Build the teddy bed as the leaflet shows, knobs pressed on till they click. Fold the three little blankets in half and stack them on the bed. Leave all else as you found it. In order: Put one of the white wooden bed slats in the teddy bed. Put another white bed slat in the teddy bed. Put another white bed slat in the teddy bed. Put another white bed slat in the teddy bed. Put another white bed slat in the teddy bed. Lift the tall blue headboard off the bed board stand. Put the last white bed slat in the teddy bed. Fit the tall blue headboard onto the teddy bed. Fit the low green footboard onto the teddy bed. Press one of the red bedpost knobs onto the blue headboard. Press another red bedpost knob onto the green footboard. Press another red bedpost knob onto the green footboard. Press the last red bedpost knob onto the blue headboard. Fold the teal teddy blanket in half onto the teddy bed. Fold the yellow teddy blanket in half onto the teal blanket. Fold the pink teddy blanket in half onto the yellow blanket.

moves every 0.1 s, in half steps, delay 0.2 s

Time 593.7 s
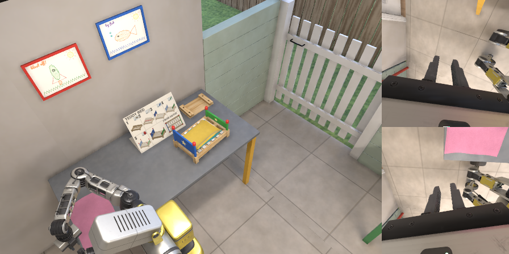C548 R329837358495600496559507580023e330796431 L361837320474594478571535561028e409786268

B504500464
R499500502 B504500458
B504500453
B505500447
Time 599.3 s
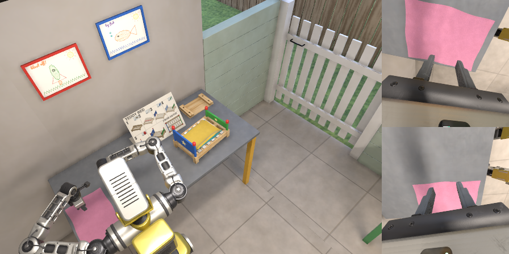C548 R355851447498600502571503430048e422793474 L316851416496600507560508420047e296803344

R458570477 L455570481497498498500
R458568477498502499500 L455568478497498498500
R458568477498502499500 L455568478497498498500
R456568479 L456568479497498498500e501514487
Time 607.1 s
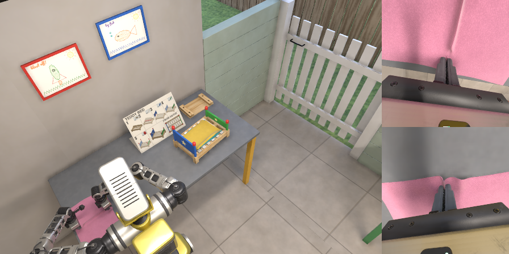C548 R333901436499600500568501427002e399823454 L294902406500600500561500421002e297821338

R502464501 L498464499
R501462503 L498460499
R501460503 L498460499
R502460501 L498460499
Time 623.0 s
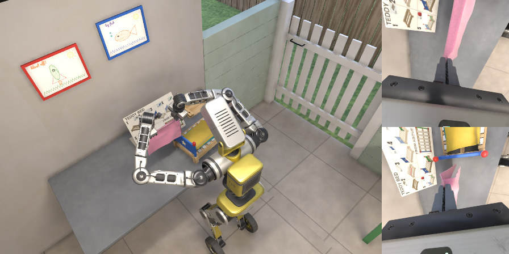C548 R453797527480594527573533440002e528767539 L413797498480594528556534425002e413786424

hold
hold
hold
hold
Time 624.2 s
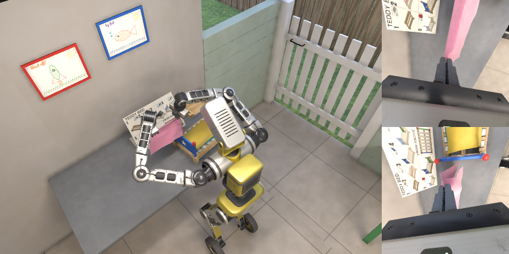C548 R455797532479594526574533441002e530768543 L415797502479594528557535425002e414785428

R532502570500494500500 L538500564502492504500
R532502570500494500500 L539500567501494503500
R535500569 L540498565501496503500
R536500567501498498500 L541498563502496501500
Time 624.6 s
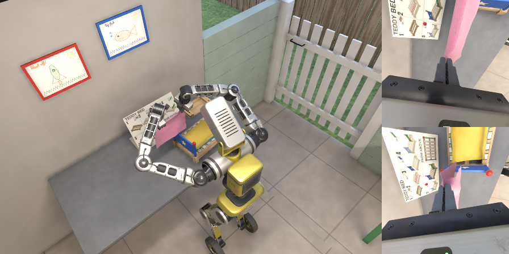C548 R461797546478594526576533444002e538770551 L423797515475593527560537429002e417778439

R536500567501498498500e541506521 L540500565502498501500e529482559
R537500568 L540502565501498503500e534482559
R539498567502498501500 L540500565e537486558
R539500567 L540500565502498501500
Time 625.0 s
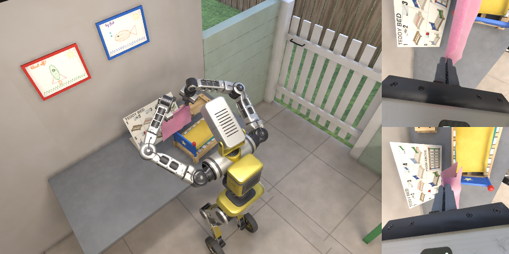C548 R469797561478594525578533446002e547772557 L432797530473593526562537431002e422774453

R536500567501498498500 L540500565503498502500
R536500567 L540500565502498504500
R539500567 L538500564501498503500
R539500567 L540500565
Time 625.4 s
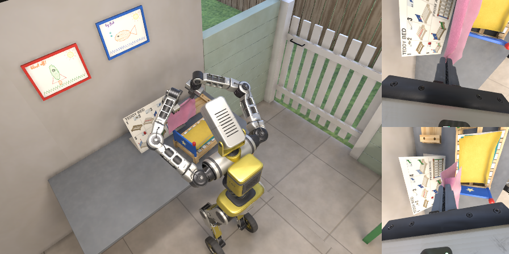C548 R477797577477594526578533447002e555775561 L441797544472592527562539432002e431772467

R536500567501498498500 L538502564502498501500
R533504568 L532508562502498504500
R521520560 L517524556501498503500
R507536554503500499500 L501538548501498503500
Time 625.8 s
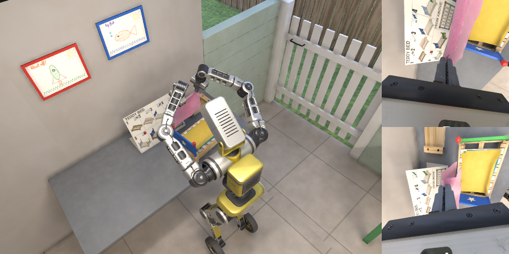C548 R485797592478594526579533448002e561778564 L450797559470592526563539433002e444772480

R491546541e497516505 L484550537500498504500
R481552531 L476554527500498504500
R477554526 L475556522500498504500
R478556524 L476556520
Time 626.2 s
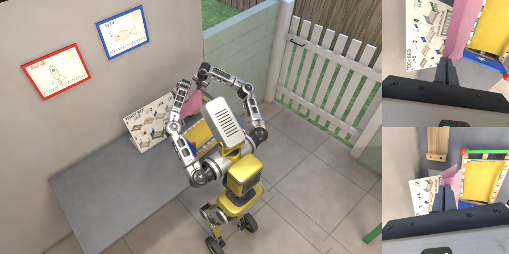C548 R487804603478594526580533449002e561781565 L451805570468591526563541434002e452777489

R484554518503500499500 L482554514498498503500
R490552513 L486550508
R495550508 L491548504499498502500
R498548503501502498500 L493550500499498502500
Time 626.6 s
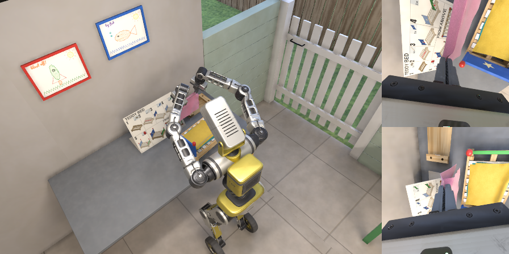C548 R482817608478594527580533449002e558787567 L447817575465591525562542434002e452783492

R499548502 L494550499498498503500
R499548502e506518506 L494548499
R500548500e508516505 L497548498
R500548500e506518506 L495548497499498502500
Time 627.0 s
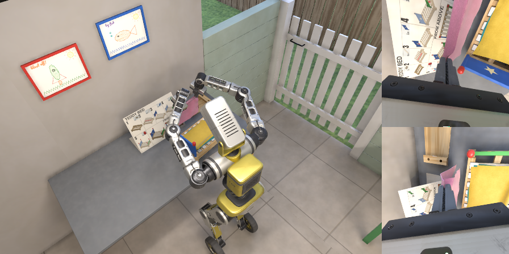C548 R481828610479594527580532449002e558792568 L446828576464590524562542434002e450789493

R500548500501500498500e508516503 L495550497496498502500
R501548498e505518503 L497550498496498502500e499516502
R505546496 L500546493
R508542491 L506540487499498502500
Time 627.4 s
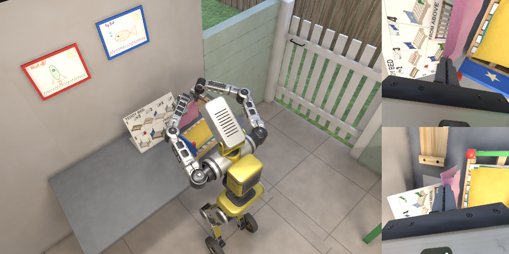C548 R481838610480594528580532449002e559796569 L446839576463590522562542434002e449794493

R513532487502502501500 L509532482501498503500
R517522485503502502500 L513522480
R512510489 L507510485
L500502493499498502500
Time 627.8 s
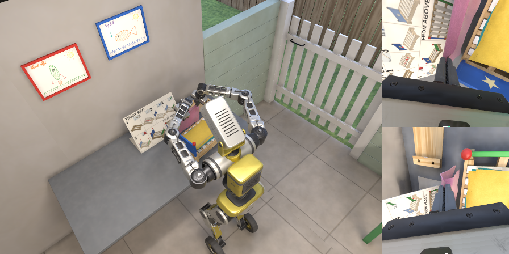C548 R483848608480594528580533449002e563800571 L447848574461589522562543435002e447796493

hold
hold
hold
R511500490502500501500 L506500487502500501500
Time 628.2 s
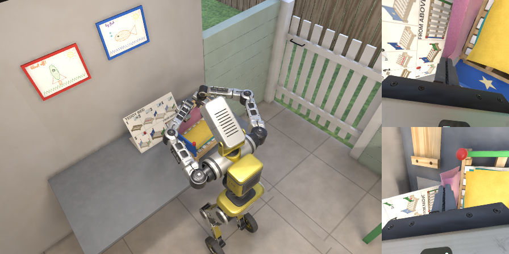C548 R484849607479593529579534449002e565801571 L449849572460589522562544435002e446796493

R520502479 L515502476
R525500475503500502500 L519500474501500503500
R524498477 L519498474502498504500
R524498477502502501500 L519500474
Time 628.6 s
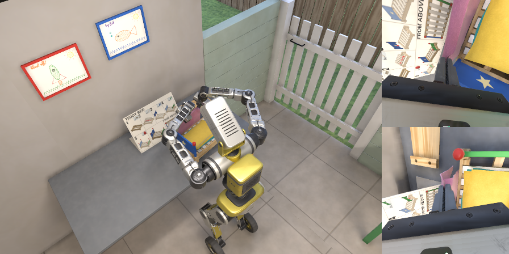C548 R486849604478593530579535450002e568801571 L451849570460589523561545435002e444796491

R523498474503502502500 L519500474501498503500
R523500474 L519500474501500503500
R524500477502500501500e530494497 L520500472501500503500e494486491
R524502477503500502500e528492496 L519502474502498504500
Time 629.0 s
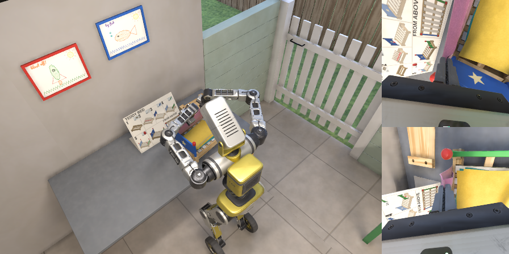C548 R491849599477592532578537450002e576801571 L456849565458587524561547436002e442795490

R524502477 L519504474
R521504478503502502500 L518508476501500503500
R520506479 L517508477502500504500
R520510479502500501500 L515510479504498505500
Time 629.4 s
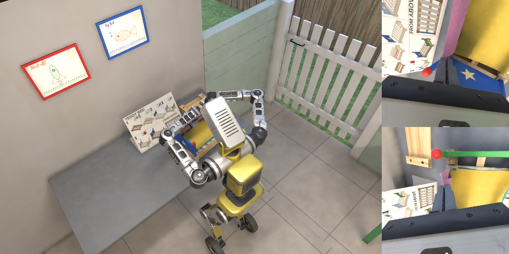C548 R496850594475591534578539451002e582801571 L461850560456586526560550437002e441793489

R519512481502500504500 L514510481504498505500
R519512481 L514512481502500504500
R519512481503500502500 L514514481502500504500
R518514483503500502500 L513516480504500505500
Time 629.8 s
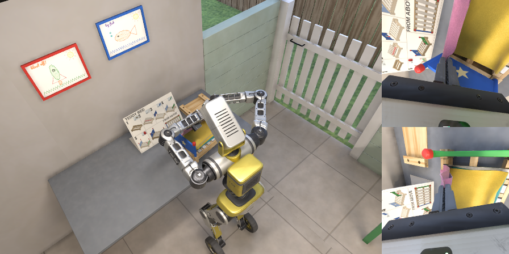C548 R500852590473590535577542452002e587802570 L464852556454584529558553439002e441793488

R518514483503502502500 L513516480504500505500
R518514483503502502500 L514516481504498505500
R518514483503500502500 L514516481502498504500
R517516485503500502500 L514516481502500504500
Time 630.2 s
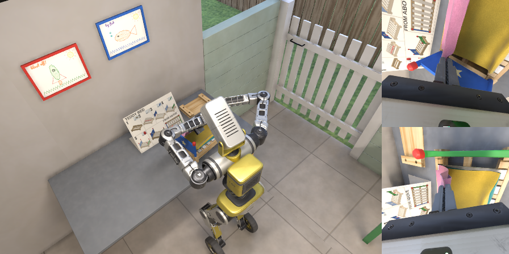C548 R504855586471588537576545453002e592804569 L468855552451581532556557440002e441793489

R515516483503502502500 L512516481504500505500
R517516485 L511516483
R516514486502500501500 L511516486502498504500
R513514487503500502500 L510516485
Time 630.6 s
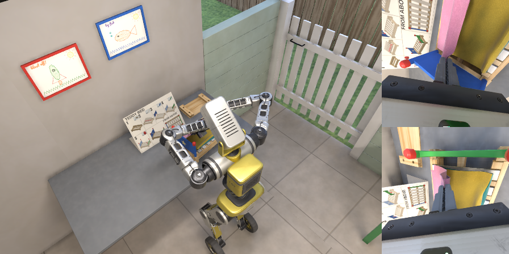C548 R507859582470587539575547454002e595806568 L471858548449579534555561442002e442795490

R512514489 L510516485e508500505
R511514490501502503500 L508516486499500502500
R512514489502502504500 L508516486501500503500
R512516489503500502500 L508518486
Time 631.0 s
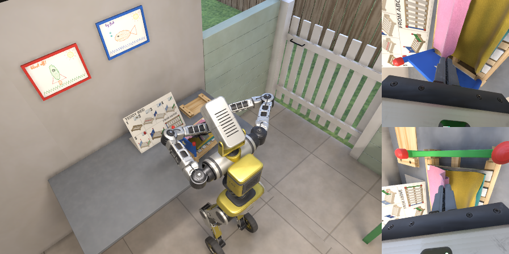C548 R510862579469586541575549455002e598808567 L474862545448578535554562443002e444796491

R511516490 L508518486
R511514490502500501500 L508518486501500503500
R512514489 L507516488
R511514490503502502500 L507516488
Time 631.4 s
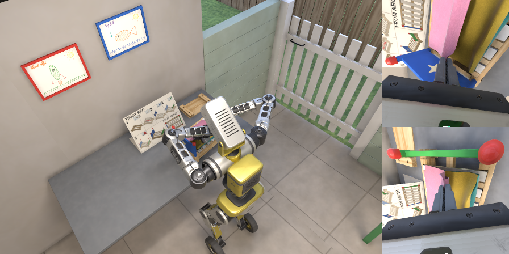C548 R512865577467585542574551455002e601809566 L476865543447577536553563444002e445798492

R510514492 L507516488500498500500
R511514490e507500497 L507514488
R511512490502500501500e507496497 L507514488
R508510491e507502497 L507514488
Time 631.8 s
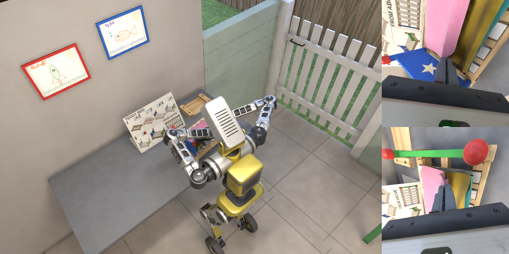C548 R514869575466584543573552456002e603811565 L478869541446576537553564445002e447800494

R510512492502502501500 L507514488
R510512492503502502500 L507512488
R510510492 L506512490
R508510491 L505512489
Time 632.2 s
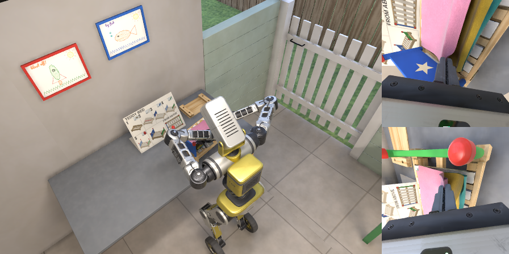C548 R516872573466583544573553457002e604812564 L480871539446576537553564445002e448801495

R507510493501500503500 L504512490
L501508494
R503500499
L499500497
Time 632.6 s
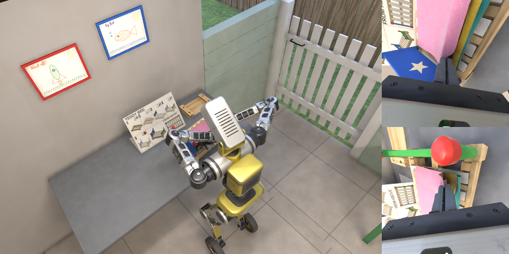C548 R518874571464582545572555458002e606813564 L482874537446576537553564445002e449803495

hold
R502500501500502500521 L499500497499500502521
hold
hold
hold
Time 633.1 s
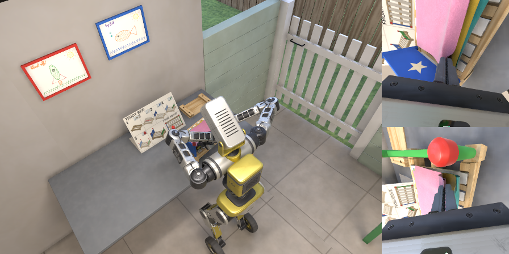C548 R518874571464582545572555457017e606813563 L482874537446576537553564444008e449803495

hold
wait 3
R502496497497500498500 L505494496
R504492493494500494500 L509486489
R508488491492500490500 L511480486498500499500
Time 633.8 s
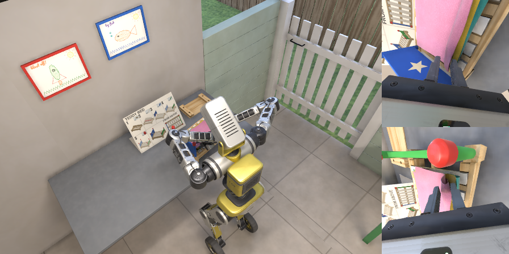C548 R518874571464582545572555457023e606813563 L482874536446576536553564444023e449803495

R511484490489500488500 L514476485
R512480489486500489500 L513474487499500497500
R513476487485500486500 L512470489
R513468487485500486500 L508460491497500498500
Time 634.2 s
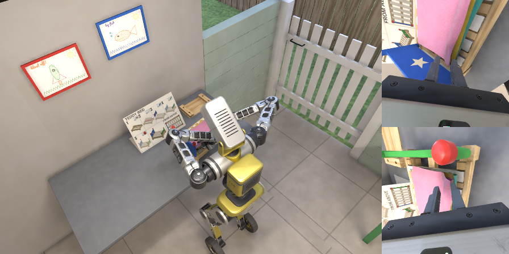C548 R520872569470587540575547454023e606811564 L485870534446576536553564444023e450801496

R509460489485500486500 L506450494493500496500e494466491
R507452493487500487500 L502442497493498493500e497444486
R503446495489500488500 L502438497493500493500e493442481
R501442498489500488500 L501440498494502491500e487460480
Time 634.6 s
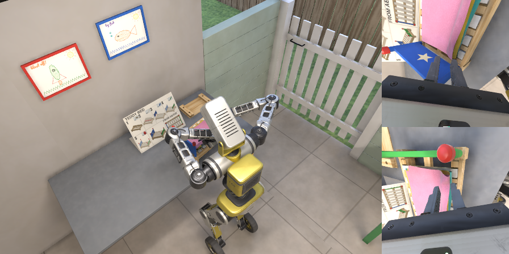C548 R523865566479593529579534449023e605807564 L487861532449579534555561442023e449796494

R501442498486500489500 L500446500492502486500e479474477
R501442498485500490500 L500450500491504480500
R502440501485500490500e482470503 L500454500490506475500
R500446500485498490500 L500462500492506476500
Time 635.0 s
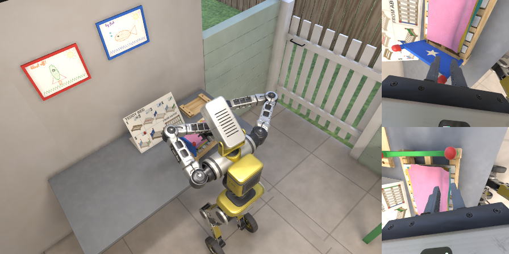C548 R523852565487597520582522447023e602802565 L487848531455584530559553439023e446787490

R500456500484498492500 L500470500494504480500
R500468500489500495500 L500478500495504485500
R500480500494500499500 L500486500496502491500
R500492500497500498500
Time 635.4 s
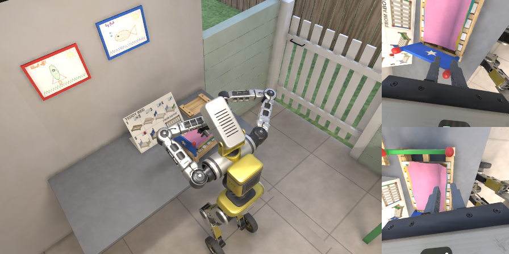C548 R524840565494599508583509446023e598797566 L487839531472593526564538433023e438786484

hold
hold
R500500500
R500500500500500500540 L500498500500500500540
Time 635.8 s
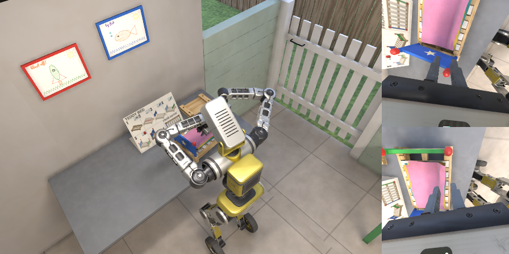C548 R524837565495600505583507445023e597796566 L487837531477594525565534432023e437786483

R502498501500500500540 L496496495500502500540
R506494501500500500540 L489492488498502499540
R511490502502500501540 L476484478497502498540
R514486504502500501532 L468478468498504496540
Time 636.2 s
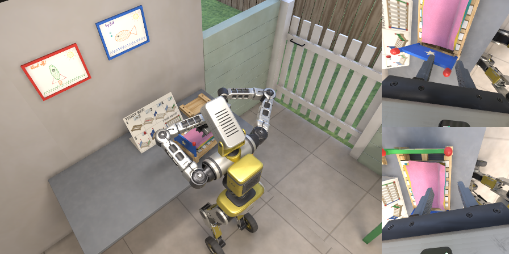C548 R524837565495600505583506445064e597796566 L487837531477594525564534432062e436786482

R518482504 L460472458498504496511
R521478504 L453468451495506497500
R527476505 L449466449494506494500
R533476507503498499500 L446470447494506494500
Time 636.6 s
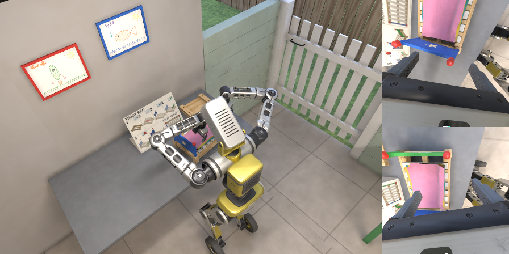C548 R527834566495600506583507445110e600796565 L480832524480595524564531429110e429785474

R538476507504496500500 L442478445496502495500
R542478508503494499500 L442484442495496497500
R547484508503490499500 L441492444495494497500e467508420
R548490506503488502500 L440498446496492495500
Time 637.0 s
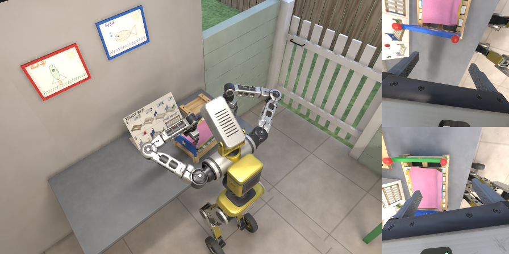C548 R534829568494600507584509447110e606796562 L468826512485596521562526426110e419787459

R546492505503488502500 L439500443496492495500
R543494506503488499500 L439500443495492497500
R536496506503490499500 L441500444495492497500
R530496505503494499500 L443500448498492496500
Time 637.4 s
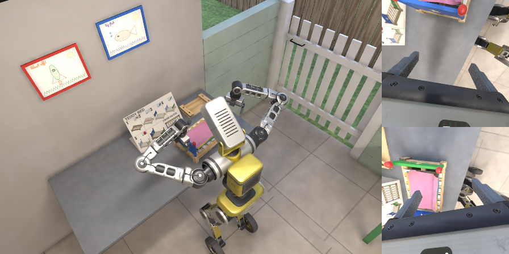C548 R545826569493599509588511454110e615799557 L455824499487598518567522429110e412790440

R524496503503494499500 L450500455498494496500
R520498503 L461500464497496498500
R514500504500498500500 L473500476498496499500
R508498503500498500500 L483500485
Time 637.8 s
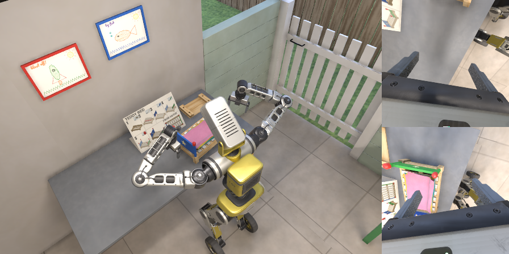C548 R551825570492599511591512460110e620801554 L442825487489598515571518432110e411796423

R504498500 L491500492
hold
hold
hold
